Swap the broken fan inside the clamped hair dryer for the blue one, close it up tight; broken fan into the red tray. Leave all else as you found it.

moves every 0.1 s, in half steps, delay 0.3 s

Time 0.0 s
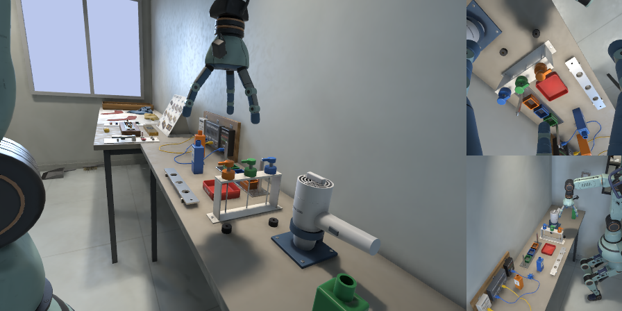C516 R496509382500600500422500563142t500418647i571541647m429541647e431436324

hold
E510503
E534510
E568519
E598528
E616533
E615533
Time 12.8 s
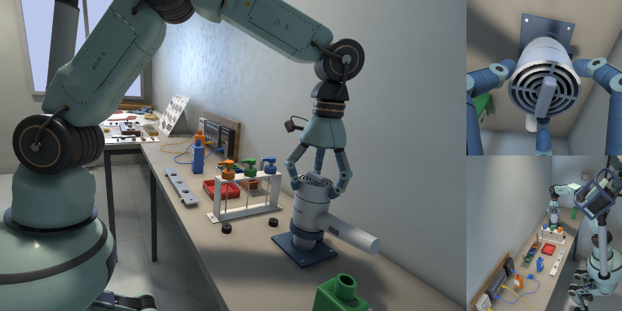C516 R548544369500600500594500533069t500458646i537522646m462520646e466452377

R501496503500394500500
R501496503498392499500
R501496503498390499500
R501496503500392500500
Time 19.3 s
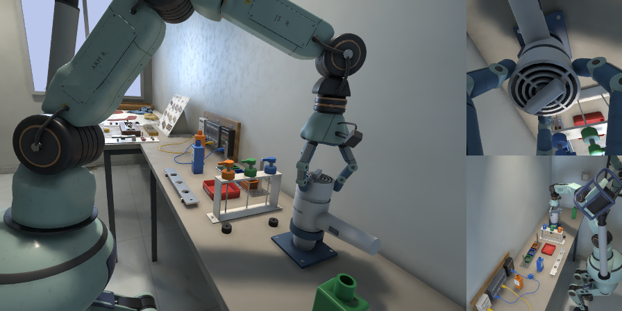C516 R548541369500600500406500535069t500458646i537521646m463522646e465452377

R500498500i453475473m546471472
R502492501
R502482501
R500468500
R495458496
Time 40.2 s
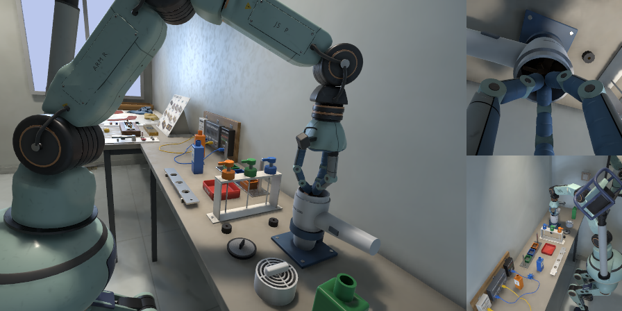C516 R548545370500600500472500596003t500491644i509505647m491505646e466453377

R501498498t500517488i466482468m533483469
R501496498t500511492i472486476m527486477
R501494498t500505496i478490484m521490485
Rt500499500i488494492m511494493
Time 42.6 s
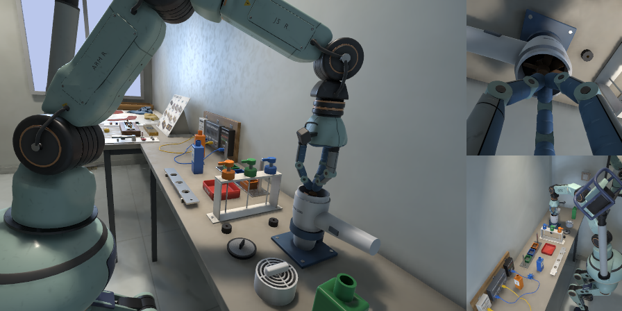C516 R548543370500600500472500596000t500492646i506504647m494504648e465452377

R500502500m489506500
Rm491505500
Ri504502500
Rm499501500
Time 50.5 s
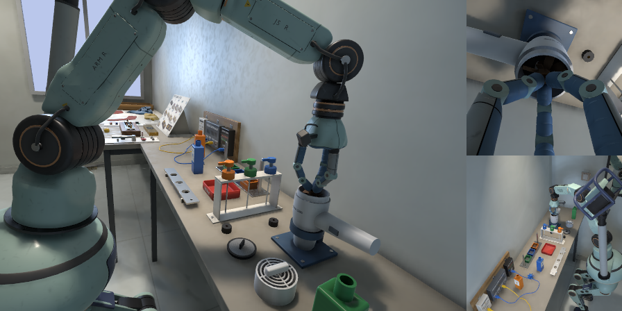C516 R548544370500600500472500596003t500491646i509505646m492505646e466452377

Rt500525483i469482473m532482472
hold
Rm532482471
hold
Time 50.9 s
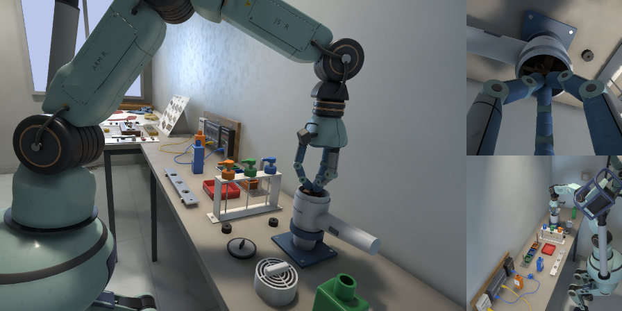C516 R548543370500600500472500596003t500491646i509505646m492505647e466452377

hold
R500492500t500524484i470483474m531482473
R500482500i471483475m530482473
R498468499t500523484m530483474
R497458501t500523485i472484476m529483475
R489446513
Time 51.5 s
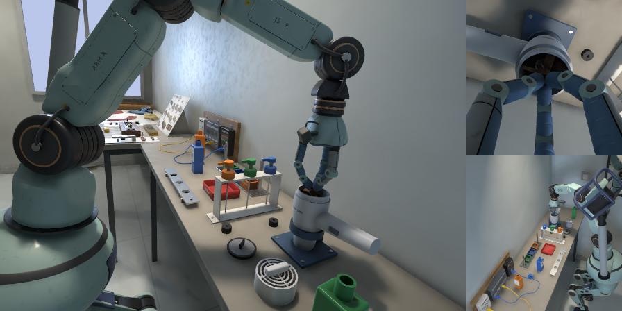C516 R548541370500600500472500596003t500491646i509505646m492505647e465452377

R478440529
R458454554i472484477
R440474575t500522486m529483476
R435490584t500524484i471483475m530483473
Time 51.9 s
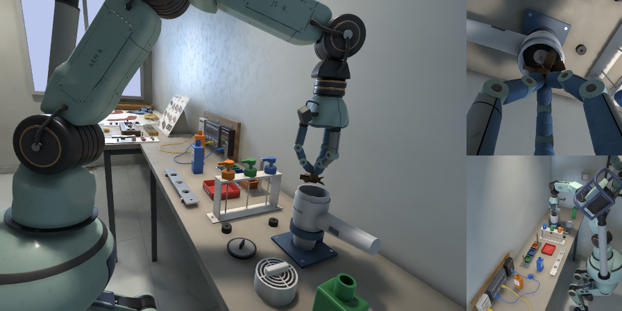C516 R545529374501600500472500596003t500491646i509505646m492505647e460449378

R433498586t500525483i470482473m532482471
R435500586t500528480i467481468m534480467
R432500587t500530477i464479464m537479462
R433500586
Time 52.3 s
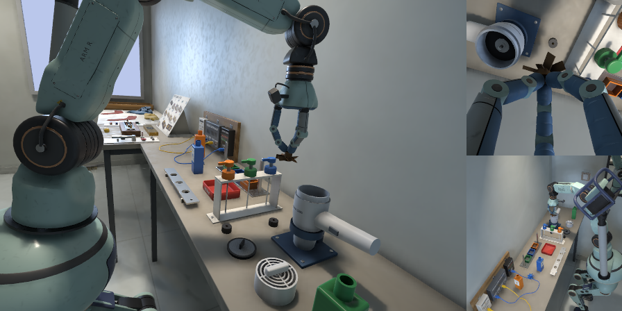C516 R533527390501600499472501596003t500491646i509505646m492505647e447443382

R435500586
R435500586
R434500588
R434504588
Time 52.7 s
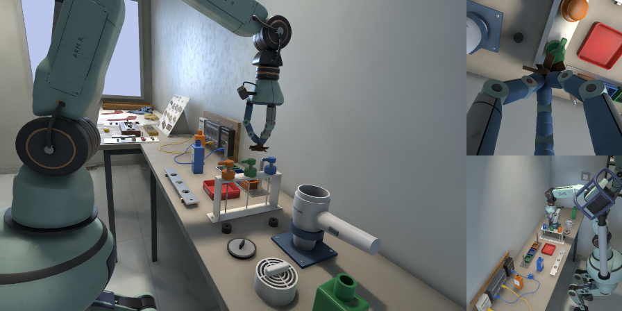C516 R516527412501600499472501596003t500491646i509505646m492505647e437440383

R437512585
R445538575
R456568557
R476590534
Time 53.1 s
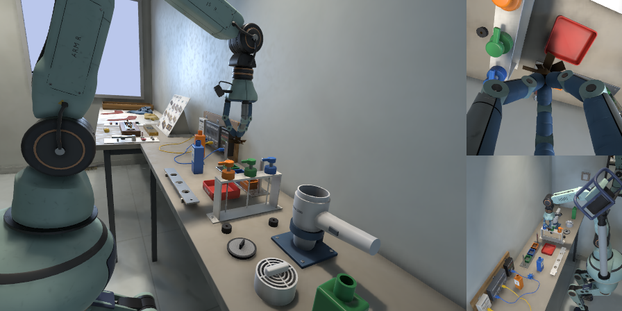C516 R503528428501600499472501596003t500491646i509505646m492505647e433438383

R491602516
R499594504
R500576500
R500554500
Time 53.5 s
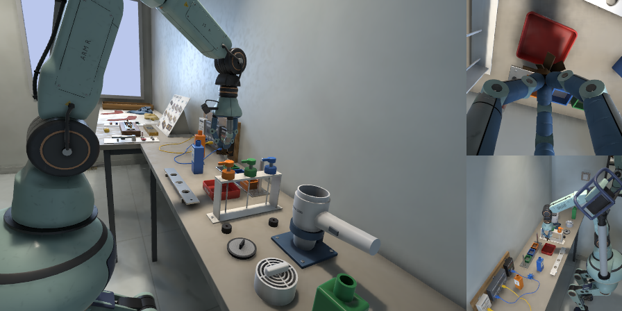C516 R497546437500600499472501596003t500491646i509505646m492505647e438440388

R500536500
R500518500t500525482i469482472m532481470
R500506500t500522486i473484477m528483476
hold
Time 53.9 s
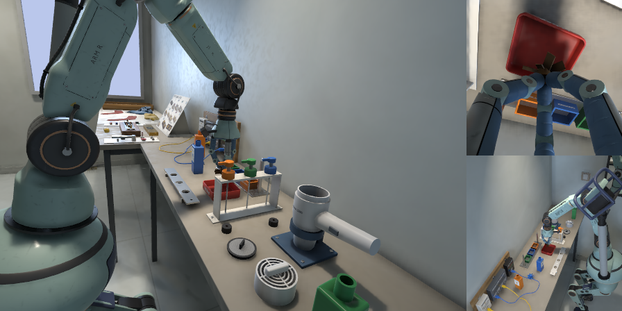C516 R497559437500600499472500596003t500491646i509505646m492505647e443443392

hold
R499512497
R497526497
R497540497
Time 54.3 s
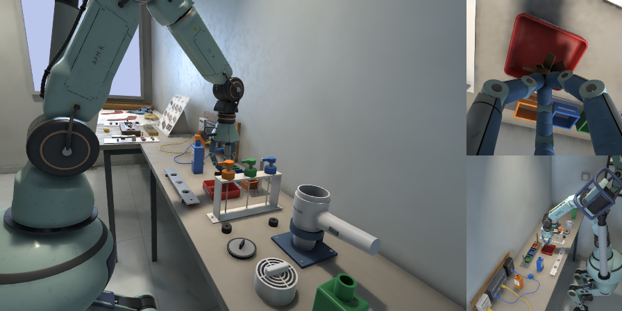C516 R497560437500600500472500596003t500491646i509505646m492505647e444443393

R496550494
R497546495
R499536497
R500526500
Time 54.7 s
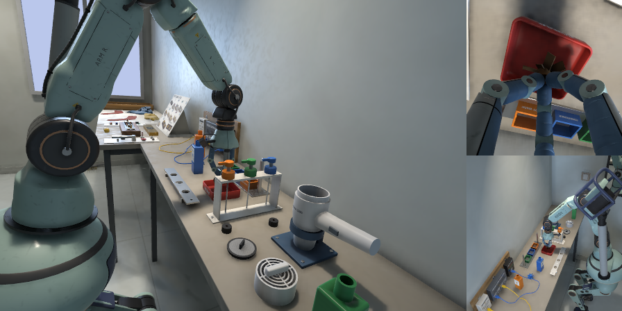C516 R496569436500600500472500596003t500491646i509505646m492505647e447445395

R500516500i473484478m528484476
R500508500t500514491i480489485m520488484
Rt500500497i495497495m504497495
Rt500490501i507504500m492504500
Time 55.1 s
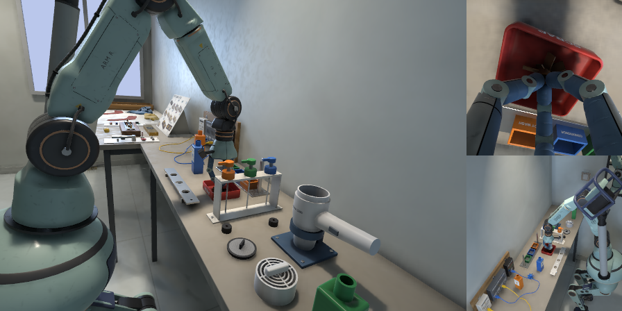C516 R496574436500600500472500596003t500491646i509505646m492505647e450447398

R500502500t500489501i509505500m490506500
Rt500488502i510506502m489507502
Rt500492501i505503501m495504501
Rt500498501
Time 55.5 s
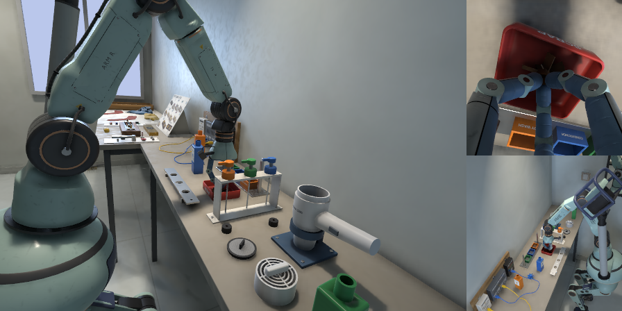C516 R496575436500600500472500596013t500485646i513507645m487507646e450447398

Rt500502500
hold
hold
R500486500
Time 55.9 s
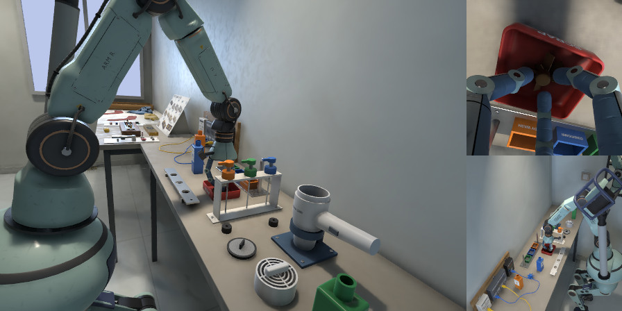C516 R496575436500600500472500596025t500479647i518510646m482511646e450447398

R500468500
R500444500
R500422500
R498404499
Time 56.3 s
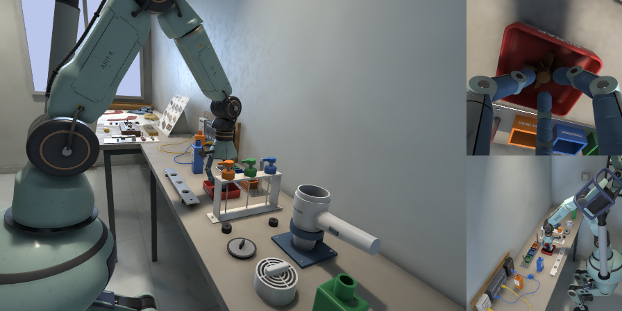C516 R496570436500600500472500596025t500480647i518510646m482511646e448446396

R497396501
R493396517500502500500
R485406539500506500500
R475436565499514502500
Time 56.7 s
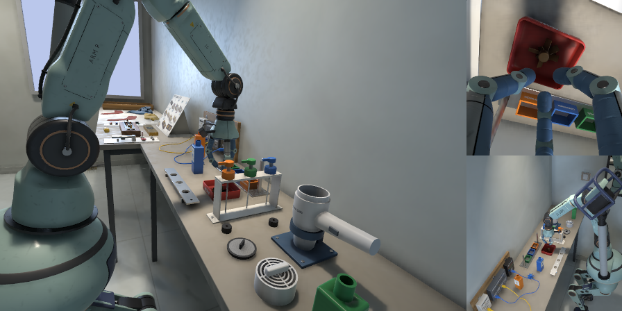C516 R495548436500600500472500596025t500480647i518510646m482511646e439441389

R467466588501522503500
R463486602502532501500
R460496605500540500500
R461500603502544501500
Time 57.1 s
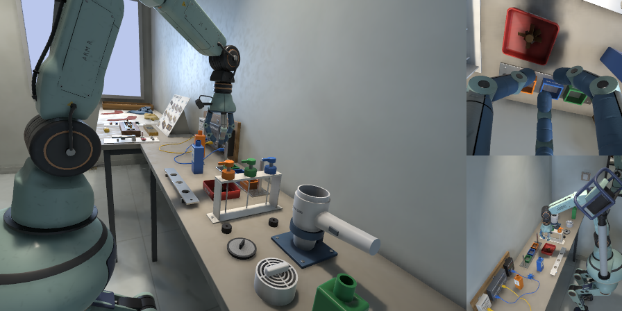C516 R489536452500600500485500599025t500480647i518510646m482511646e436440389

R460502605502546501500
R460502605502546501500
R460502605502546501500
R463502604502546501500
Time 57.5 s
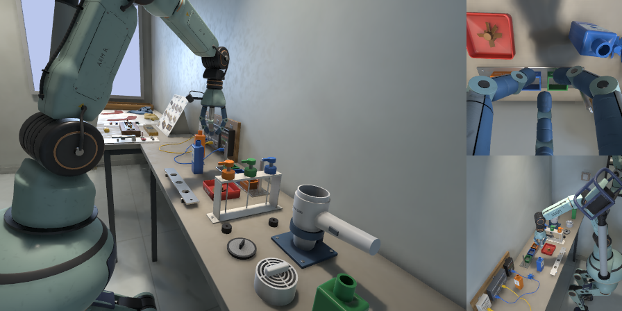C516 R482536472500600499514500599025t500480647i518510646m482511646e440444401

R463506602502546501500
R466530592502542501500
R471556579502538501500
R481580553502530501500m500499500
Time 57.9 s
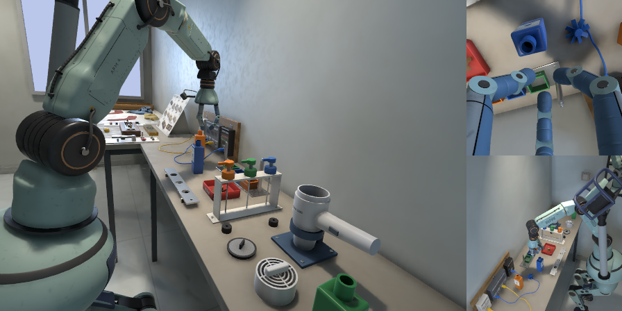C516 R473536495500600499547501588025t500480647i518510646m482511646e442452416

R492594525503520499500
R498586506
R500564500502502501500
R500544500
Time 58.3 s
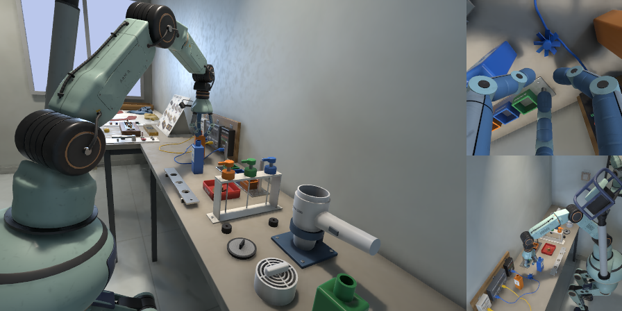C516 R468553507500600499566500576024t500480647i518510646m482510646e443461429

R500530500
R501516498
hold
hold
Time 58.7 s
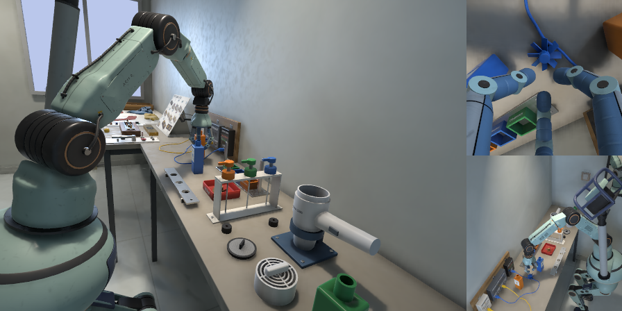C516 R468564507500600500566500575024t500480647i518510646m482510646e444463431

hold
R497512501
R497528503
R496542505
R495548503
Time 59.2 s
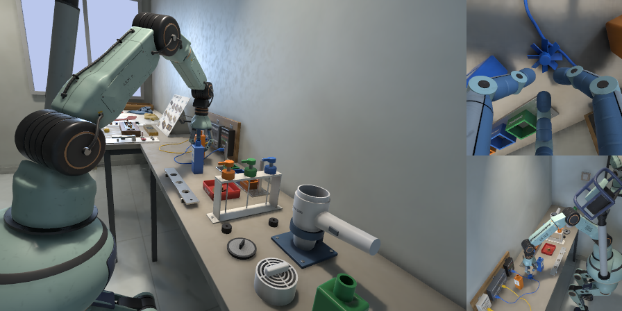C516 R468565507500600500566500575024t500480647i518510646m482510646e444464432

R496542501
R498532499
R499522502
R500516500
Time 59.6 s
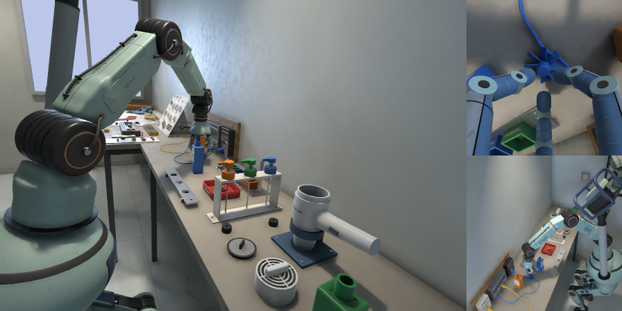C516 R467573507500600500566500575024t500480647i518510646m482510646e445467435

R500508500
hold
Rt500505500i496498500m504498500
hold
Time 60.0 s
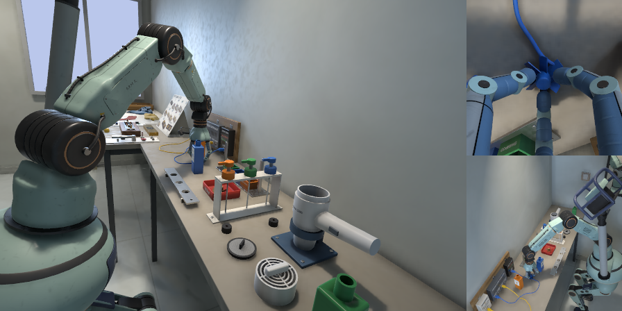C516 R467578507500600500566500575024t500480647i518510646m482510646e446469436

Rt500505500m504498500
Rt500501500i496498500m504498500
Rm502499500
Ri496498501m499500500
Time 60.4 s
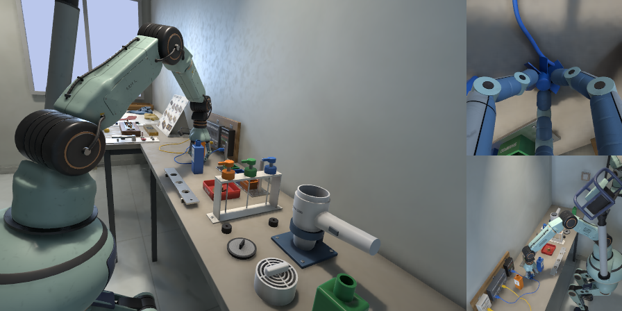C516 R467578507500600500566500575017t500484647i514508646m486508647e446469436

Rt500503499i498499499m503498499
Rt500508497i494496497m509495496
Rt500512495i489494493m514492492
Rt500510495m513493493
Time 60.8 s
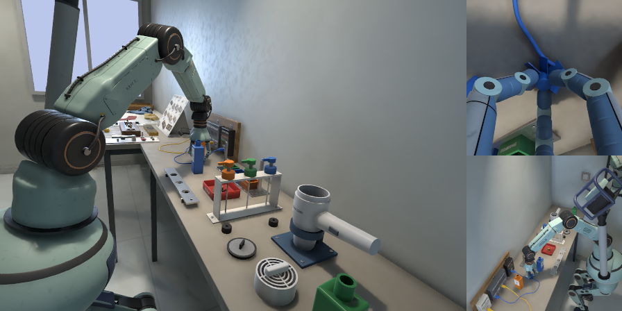C516 R467578507500600500566500575015t500484647i512507647m486508647e446469436

R500500500m512492493
R500492500
R500482500m512492493
R500470500
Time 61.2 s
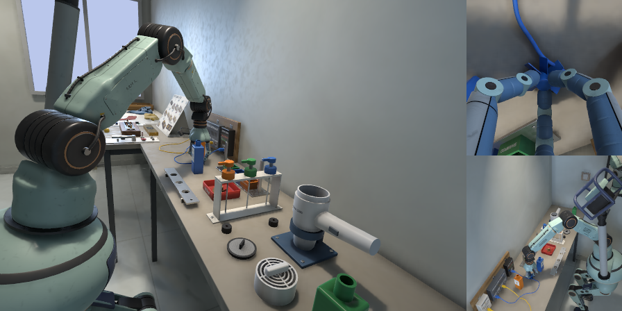C516 R467578507500600500566500575013t500486646i512507646m487508646e446469436

R500464500t500510495i489494493
R500464500i488494493m513492492
R500470500m513491492
R500482500
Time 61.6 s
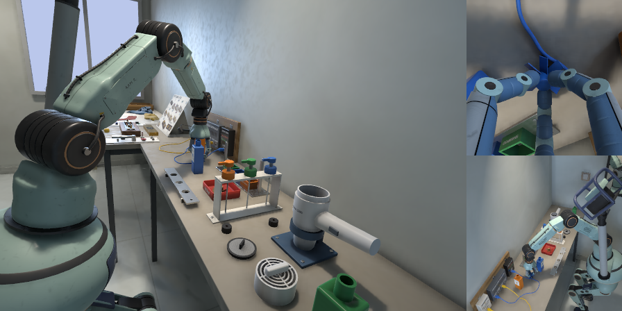C516 R467571507500600500566500575012t500485646i512507646m487508646e445466434

hold
hold
hold
R500482500
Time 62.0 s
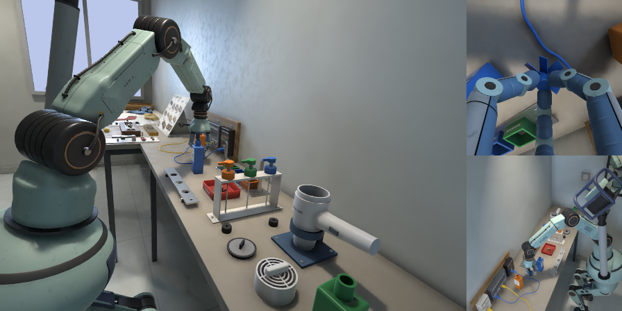C516 R467568507500600500566500575012t500485646i512506646m487508646e444465433

R500460500
R501432498
R501412498
R499398497
R499394496
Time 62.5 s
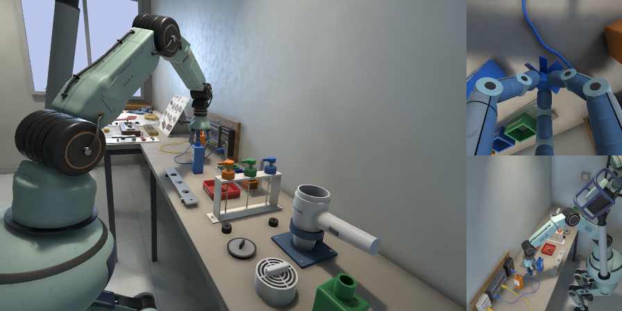C516 R467562507500600500566500575012t500485646i512506646m487508646e443462430

R510398482
R522406463
R537436436
R548466417
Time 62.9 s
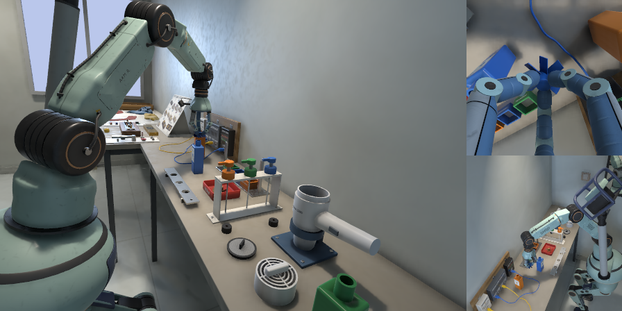C516 R468537506500600500566500575012t500485646i512506646m487508646e441456424

R555488408
R555498406
R556500404498496499500
R556500404498490499500
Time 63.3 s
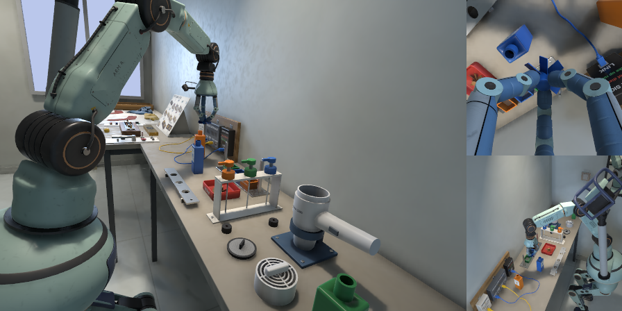C516 R478527489500600501566500575012t500485646i512506646m487508646e442449411

R556500404498484499500
R555500406498480499500
R556500404498474499500
R556500404498468499500
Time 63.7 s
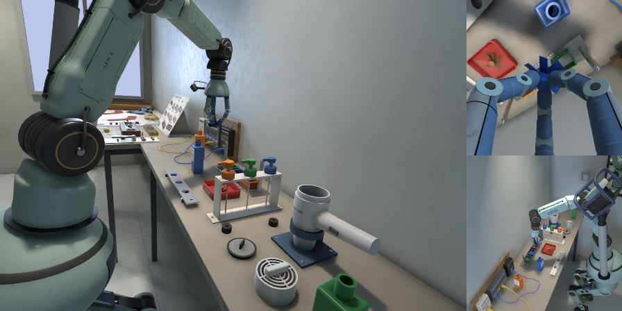C516 R489527471500600501562500578012t500485646i512506646m487508646e441444398

R555502406498466499500
R555502406498466499500
R555500406498466499500
R556500404498466499500
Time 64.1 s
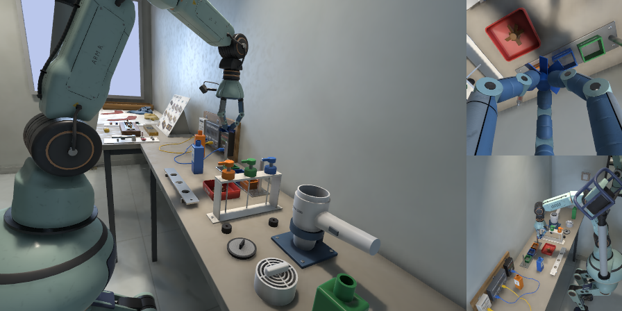C516 R501527450500600501544500590012t500485646i512506646m487508646e440441391

R556500404498466499500
R556500404498466499500
R555500406498466499500
R555500406498466499500
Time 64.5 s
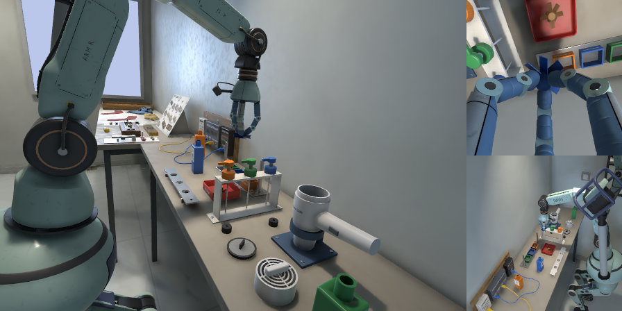C516 R515527426500600501517499599012t500485646i512506646m487508646e440441387

R557500407498466499500
R557500407498468499500
R556502404499472497500
R556502404499478497500
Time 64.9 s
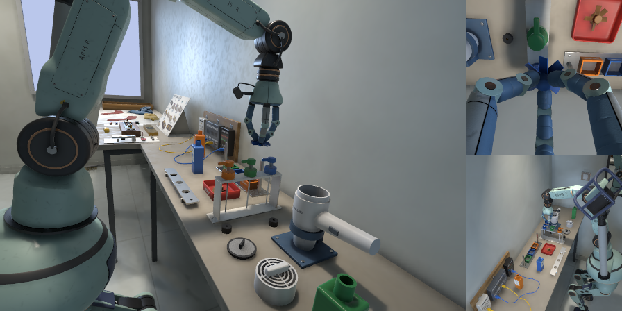C516 R527527405499600501492499600012t500485646i512506646m487508646e445442385

R555500406498484499500
R557504409498490499500
R549518419498494499500
R540532435
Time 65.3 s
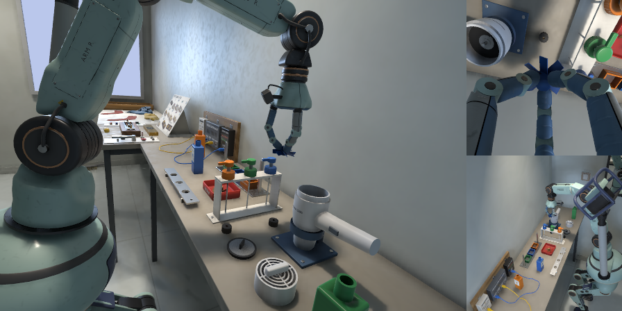C516 R538528387500600501476499597012t500485646i512506646m487508646e454446381

R525538462i487495493m513490492
R511536485
R502528494
R501520498
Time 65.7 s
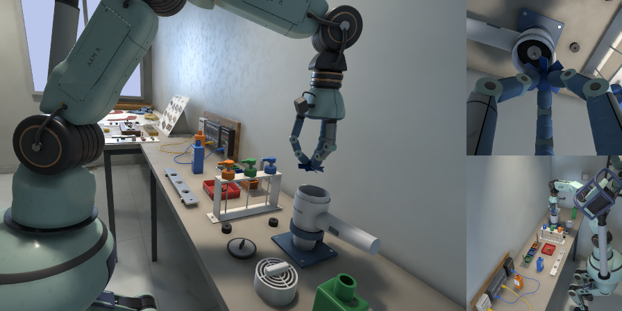C516 R547532370500600501472499596012t500485646i512507646m487508646e463451377

R500510500
hold
hold
R499514502
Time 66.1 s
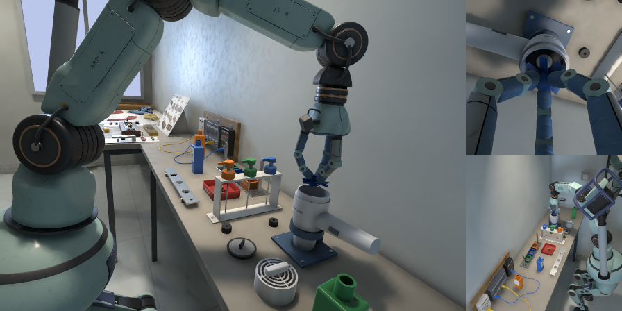C516 R548538369500600500472500596012t500485646i511507646m487507646e464451377

R499526502
R499528502
R500524500
R500520500
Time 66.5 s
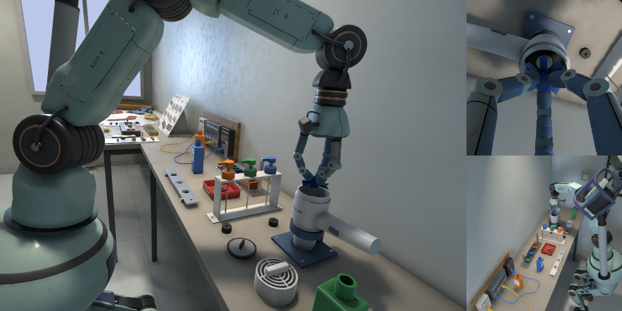C516 R548540369500600500472500596012t500485646i511507646m487507646e465452377

R500514500
R500508500
hold
hold
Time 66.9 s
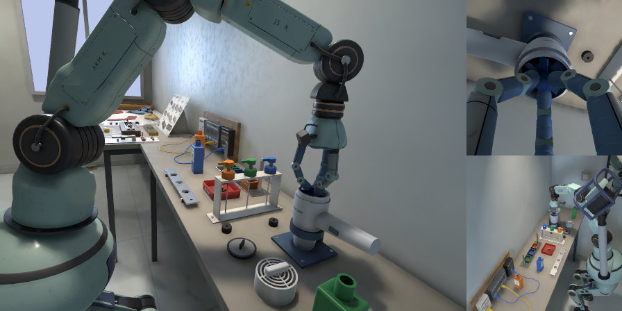C516 R548545369500600500472500596012t500485646i511507646m487507646e466452377

Rt499510495i488494493m514491492
Rt499514493i484491490m518489488
R500502500t499525485i472484478m530482475
R500504500t499523486i473485479m529482477
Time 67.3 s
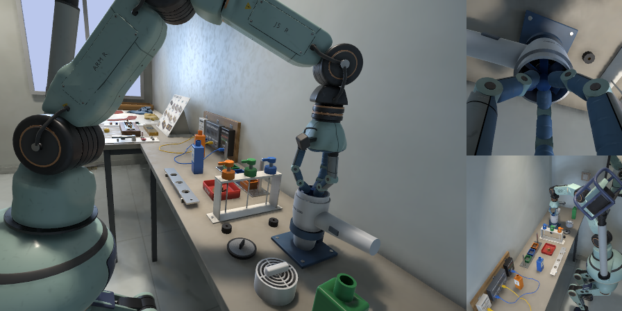C516 R548546369500600500472500596012t500485646i511507646m487507646e466453377

R500504500t500508496i490495494m511493494
Rt500498500i501501500m499501500
Rt500496500i503502500m497502500
Rt500495500i505503500m495503500
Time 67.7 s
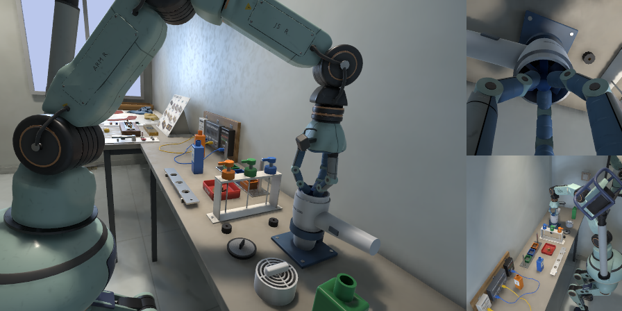C516 R548546369500600500472500596011t500486646i511506645m488507646e466453377

Rt500494500i506504501m495503500
hold
Rt500498500
Ri503502501m497501501
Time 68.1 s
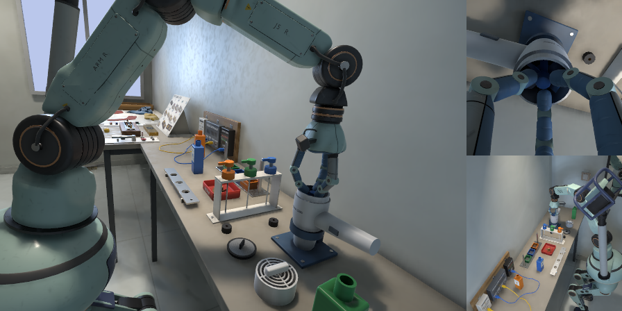C516 R548546369500600500472500596022t500480646i516509645m483510646e466453377

R501500503i504502501m497501501
R501498503
Ri504503501m497502501
R499500502
R499500502t500505500i498499501m502499501
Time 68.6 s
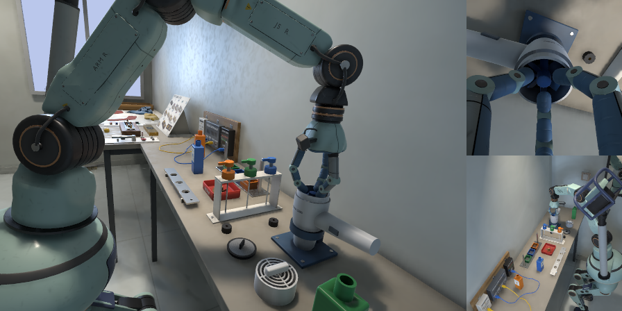C516 R548546369500600500472500596026t500478646i518510646m482510646e466453377

Rm503499501
Ri497498500m504498500
Rt500505500i495497500m505498500
Ri495497500m505497500
Rt500505500m504498500
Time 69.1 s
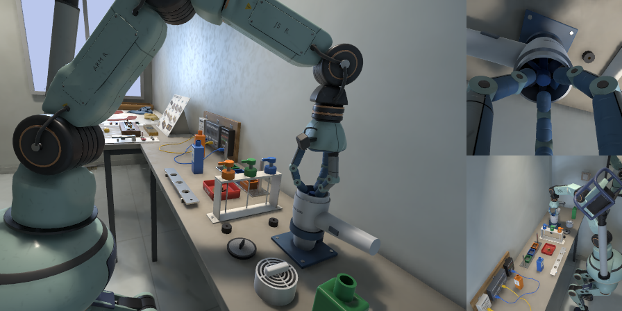C516 R548546370500600500472500596021t500483646i517510647m484509647e466453377

Rt500499500i495497500m505497500
Rt500499500i495497500m505497500
Ri495497500m505497500
Rt500507497i492496495m507496495
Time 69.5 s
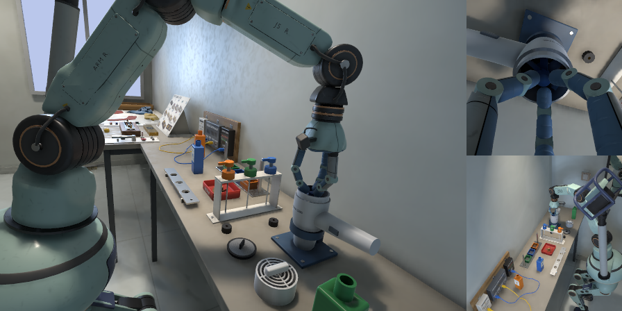C516 R548546370500600500472500596012t500486647i512507647m488507647e466453377

hold
hold
R501504498t500505498i494497496m506497496
R501510498i493496496m508496496
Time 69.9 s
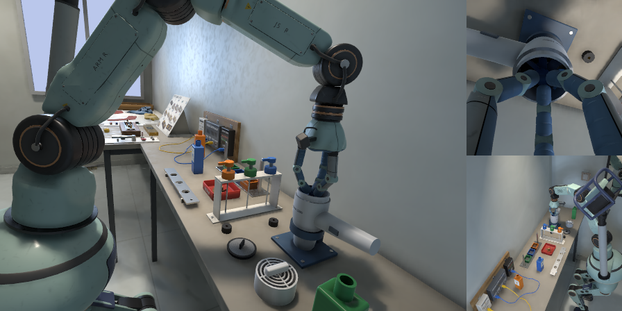C516 R548545370500600500472500596005t500488646i509505647m492504646e466453377

R500516500t500506498i491495495m509495495
R500524500i490494495m510494495
R500530500t500507497i489494494m511494494
R500536500t500508496i488493493m512493493
R501540498
